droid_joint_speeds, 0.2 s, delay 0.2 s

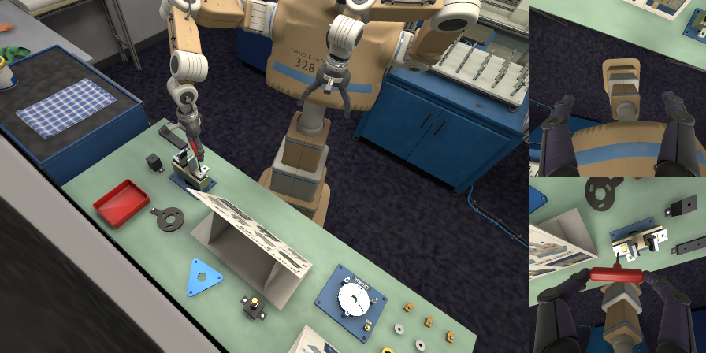R joints 117 32 -130 84 -67 25 -89, 454 -333 257, 1 1 -100, -66 -75 -2, 73, tips 0 -47 146, 0 43 146. L joints 140 0 -99 102 -68 47 -73, 281 38 416, 0 0 -100, 0 -100 0, 126, tips 0 75 146, 0 -74 147. Torso joints 657. Base. Camera 989 41 1004, -56 -13 -82, -31 95 6

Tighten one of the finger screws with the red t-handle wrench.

[-0.05, -0.03, 0.03, -0.11, -0.06, 0.04, -2.19, 0.54, 0.000, 0.000, 0.000, 0.000, 0.000, 0.000, -0.01, 0.00, 0.00, 0.01, 0.00, -0.01, 0.01, 0.00, 0.000, 0.000, 0.000, 0.000, 0.000, 0.000, 0.003, 0.000, 0.000, 0.00]
